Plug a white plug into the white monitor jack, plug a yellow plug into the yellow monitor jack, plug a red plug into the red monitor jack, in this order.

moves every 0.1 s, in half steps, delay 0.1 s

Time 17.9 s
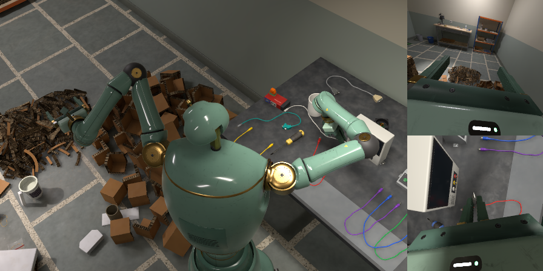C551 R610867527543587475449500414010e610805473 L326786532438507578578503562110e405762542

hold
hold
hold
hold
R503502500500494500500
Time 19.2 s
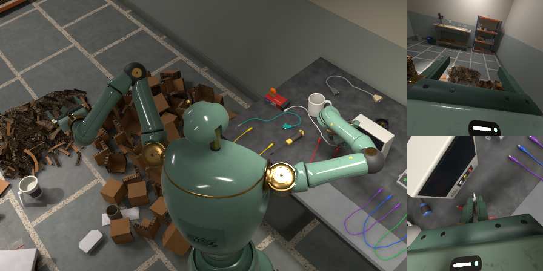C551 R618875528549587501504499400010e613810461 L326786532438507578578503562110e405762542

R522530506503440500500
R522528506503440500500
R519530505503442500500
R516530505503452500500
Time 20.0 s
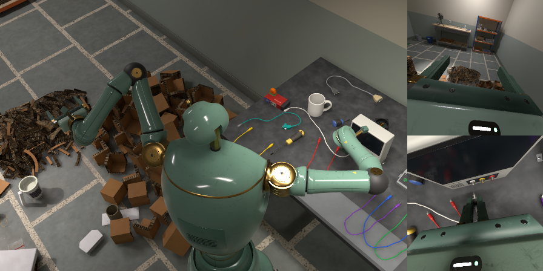C551 R626890531538587532564500423010e614818445 L326786532438507578578503562110e405762542

R513534510e502498522
R508522504
R504510502
hold
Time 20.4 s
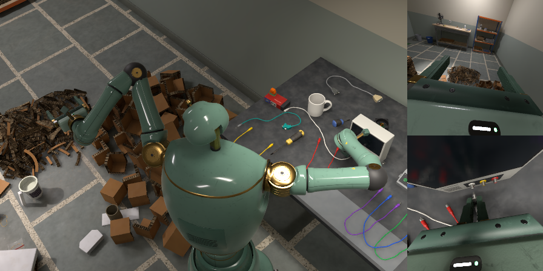C551 R629897533538587532564500423010e614818449 L326786532438507578578503562110e405762542

R499500498
R499500498
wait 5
R500500497
hold
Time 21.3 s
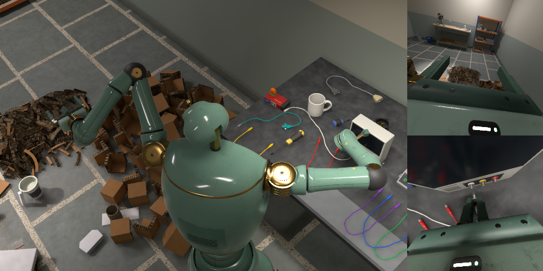C551 R629897533538587532564500423010e614818449 L326786532438507578578503562110e405762542

hold
R499498498
hold
R501498502500498500500
R505496506500496500500
R507496509500496500500
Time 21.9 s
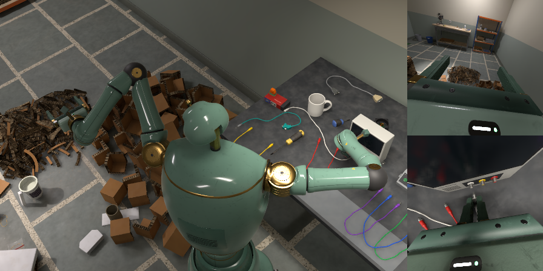C551 R629897532538587532564500424010e614818449 L326786532438507578578503562110e405762542

R510498510
R512498509
R512498509502500499500
R512498509503500498500
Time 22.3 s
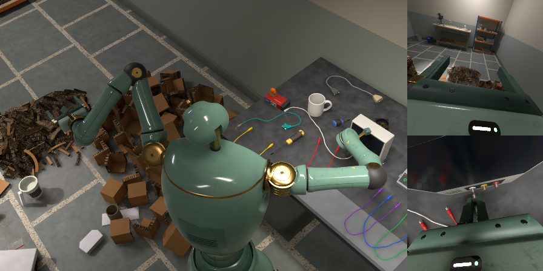C551 R631897535537587532566500425010e614818451 L326786532438507578578503562110e405762542

R511498507505500494500
R511498507504500495500
R511496507497500502500
R512496509
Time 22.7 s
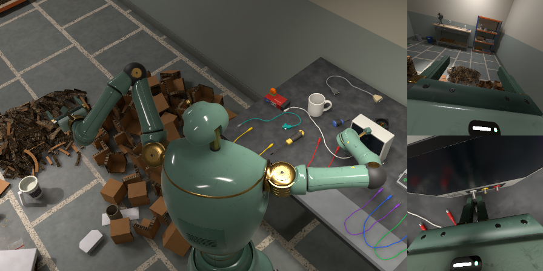C551 R632897535538586534566500425010e614818451 L326786532438507578578503562110e405762542

R513498510503500498500
R514498512
R517498512505500494500
R517498512
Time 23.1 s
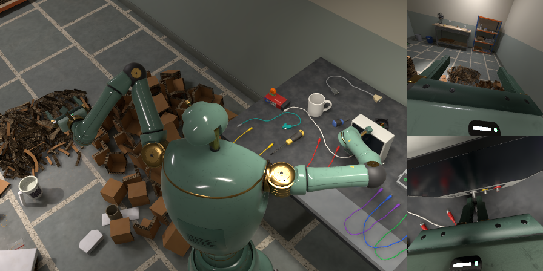C551 R632897536536587533566500425010e614818452 L325786532438507578578503562110e405762542

hold
R511498507502500499500
R504498502
R501498502502500499500
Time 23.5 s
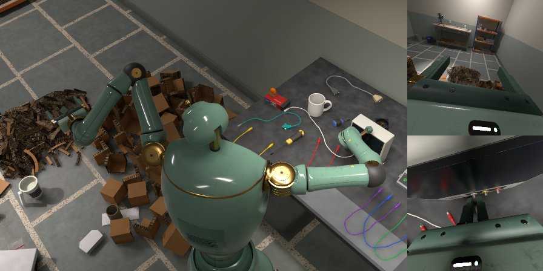C551 R633897536537587533566500425010e614818452 L326786532438507578578503562110e405762542

R501498502500500500500
hold
hold
hold
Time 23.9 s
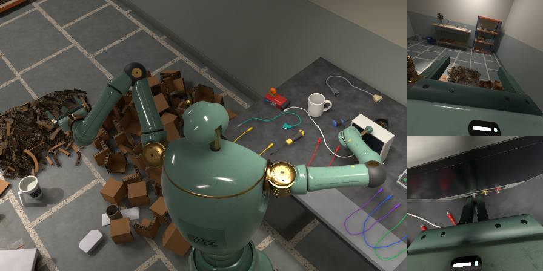C551 R633897536537587533566500425010e614818452 L326786532438507578578503562110e405762542

R499498498
R498498497
hold
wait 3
R496498495500500500510
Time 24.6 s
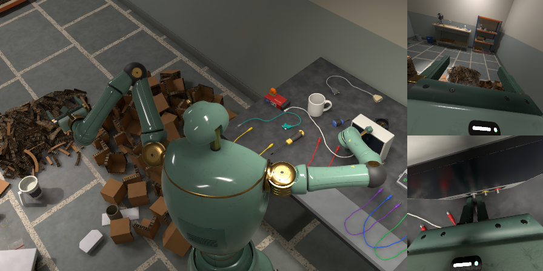C551 R633897536538587533566500425010e614818452 L326786532438507578578503562110e405762542

R496498495500500500508
hold
hold
R499496498
